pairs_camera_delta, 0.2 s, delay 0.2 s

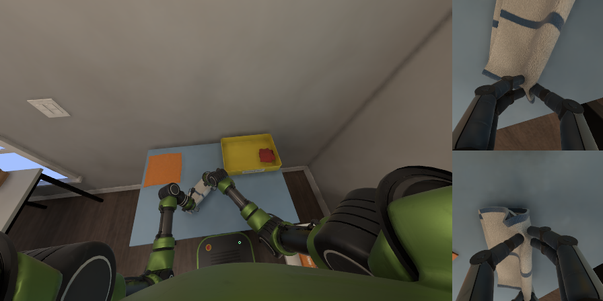R -95 227 958, 0 55 83, 83 47 -31, 7, tips 0 -15 143, 12 8 145, -12 10 147. L -203 336 884, -1 52 85, 93 33 -19, 7, tips 0 12 143, 12 -13 147, -12 -10 145. Base. Head -8 56. Camera 1779, 0 -56 -83

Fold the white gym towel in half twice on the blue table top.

R: position x=+38 y=+47 z=+14 rotation rx=-0.1 ry=+0.1 rz=-0.1 grip=-7 thumb thumb_x=+0 thumb_y=+8 thumb_z=-3 index index_x=+0 index_y=-5 index_z=-2 middle middle_x=+0 middle_y=-9 middle_z=-4 | L: position x=+39 y=+47 z=+14 rotation rx=-2.1 ry=+0.4 rz=-0.4 grip=-7 thumb thumb_x=+0 thumb_y=-8 thumb_z=-3 index index_x=+0 index_y=+9 index_z=-4 middle middle_x=+0 middle_y=+6 middle_z=-2 | base forward=+0 left=+0 turn_left=+0.0
